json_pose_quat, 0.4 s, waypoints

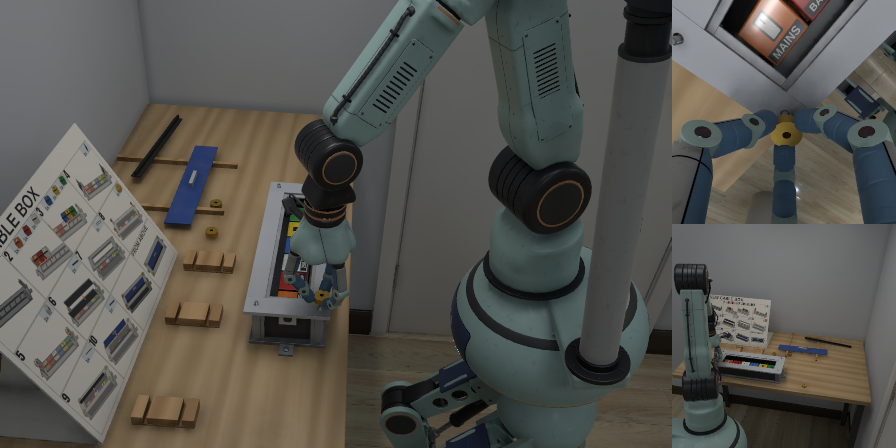R 292 118 908, 0 0 -100, -99 -15 0, 18, tips 0 -15 146, 15 9 146, -16 10 146. Base. Camera 281 896 1620, -1 -80 -59, -100 -3 6
{"arm": {"position": [0.292, 0.118, 0.908], "rotation": [0.000, -0.759, 0.651, -0.001], "gripper": 0.018, "thumb": [0.000, -0.015, 0.146], "index": [0.015, 0.009, 0.146], "middle": [-0.016, 0.010, 0.146]}, "base": [0.000, 0.000, 0.000]}

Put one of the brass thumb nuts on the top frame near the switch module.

{"arm": {"position": [0.294, 0.118, 0.906], "rotation": [0.000, -0.758, 0.652, -0.001], "gripper": 0.003, "thumb": [0.000, -0.001, 0.139], "index": [-0.004, 0.000, 0.135], "middle": [0.005, -0.003, 0.134]}}
